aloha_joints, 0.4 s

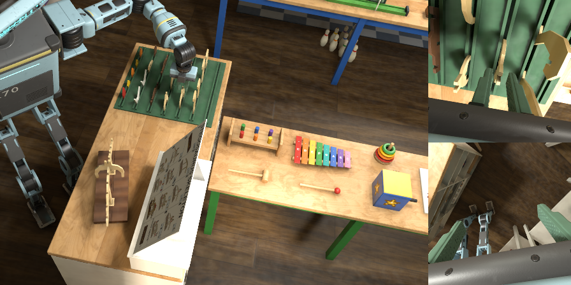R joints -3 131 33 104 127 -84 33, 433 -345 374, 0 0 -100, 0 -100 0, 110. L joints 99 101 -94 102 89 -75 133, 306 610 109, -1 0 -100, 74 67 -1, 22. Torso joints 455. Base. Camera 1369 -210 1567, -41 42 -81, 61 79 9
[1.729, 1.768, -1.636, 1.782, 1.554, -1.316, 2.316, 0.20, -0.047, 2.293, 0.578, 1.822, 2.219, -1.464, 0.571, 1.00, 0.455, 0.000, 0.000, 0.000]

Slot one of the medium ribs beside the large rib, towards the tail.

[1.713, 1.760, -1.655, 1.774, 1.550, -1.281, 2.317, 0.20, -0.046, 2.293, 0.578, 1.822, 2.219, -1.464, 0.571, 1.00, 0.455, 0.000, 0.000, 0.000]
